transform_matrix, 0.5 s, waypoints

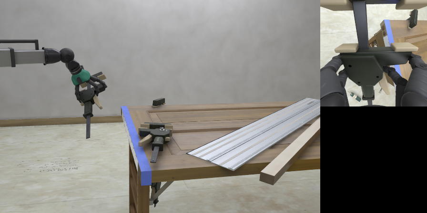R 365 745 901, 10 54 -84, 78 48 40, 126, tips 19 -71 146, 18 79 142, -18 26 147, -18 -67 147. Camera 1513 -360 1254, -53 81 -26, 84 55 2
matrix: -0.617 0.781 0.101 0.365 0.695 0.479 0.536 0.745 0.370 0.401 -0.838 0.901; gripper: 0.126; thumb: 0.019 -0.071 0.146; index: 0.018 0.079 0.142; middle: -0.018 0.026 0.147; ring: -0.018 -0.067 0.147

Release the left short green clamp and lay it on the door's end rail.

matrix: -0.548 0.828 0.121 0.394 0.828 0.517 0.217 0.666 0.117 0.219 -0.969 0.870; gripper: 0.118; thumb: 0.019 -0.039 0.151; index: 0.016 0.041 0.150; middle: -0.019 -0.017 0.128; ring: -0.019 -0.028 0.150
